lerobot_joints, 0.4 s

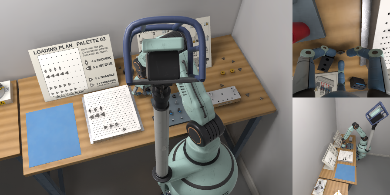R joints -18 30 115 -4 28 -27, 410 139 17, 0 1 -100, 67 74 1, 30, tips 0 -23 133, 20 12 132, -20 11 133. Torso joints 283. Base. Camera -523 415 1409, 53 -17 -83, -31 -95 -1
{"j1.pos": -17.6, "j2.pos": 29.7, "j3.pos": 114.7, "j4.pos": -3.7, "j5.pos": 28.1, "j6.pos": -27.0, "grip.pos": 21, "thumb_x.pos": 0.0, "thumb_y.pos": -22.7, "thumb_z.pos": 132.6, "index_x.pos": 19.7, "index_y.pos": 11.6, "index_z.pos": 132.5, "middle_x.pos": -19.8, "middle_y.pos": 11.3, "middle_z.pos": 132.6, "t1.pos": 283.1, "forward.pos": 0.0, "left.pos": 0.0, "turn_left.pos": 0.0}

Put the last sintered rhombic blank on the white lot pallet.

{"j1.pos": -17.7, "j2.pos": 29.9, "j3.pos": 114.5, "j4.pos": -3.6, "j5.pos": 28.3, "j6.pos": -4.7, "grip.pos": 21, "thumb_x.pos": 0.0, "thumb_y.pos": -22.7, "thumb_z.pos": 132.7, "index_x.pos": 19.5, "index_y.pos": 11.0, "index_z.pos": 132.4, "middle_x.pos": -20.2, "middle_y.pos": 11.6, "middle_z.pos": 132.5, "t1.pos": 283.1, "forward.pos": 0.0, "left.pos": -0.1, "turn_left.pos": 0.0}
